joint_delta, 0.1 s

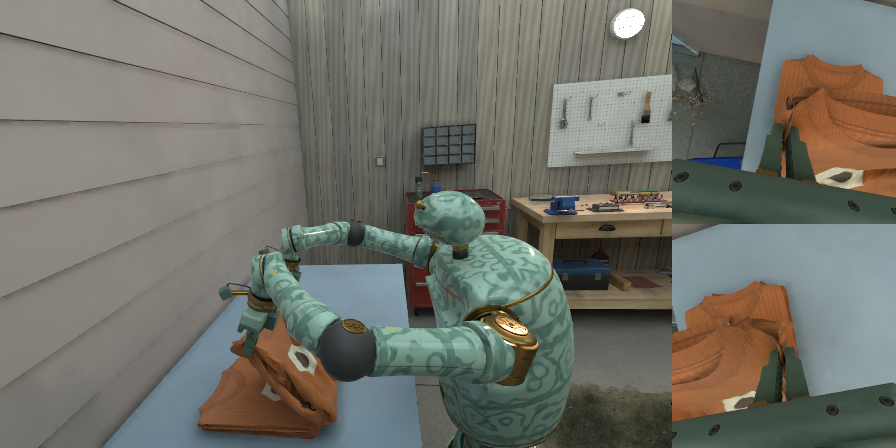R joints 116 25 -86 84 119 -111 100, 623 -117 233, 34 -1 -94, -9 -100 -2, 6. L joints 120 26 -91 83 120 -105 84, 632 130 240, 35 0 -94, -10 -99 -4, 7. Torso joints 226. Base. Camera 343 841 723, 9 -96 -25, -99 -7 -7

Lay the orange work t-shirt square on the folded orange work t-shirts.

R481486504464475513471501 L480485504463476513472501 B500500500
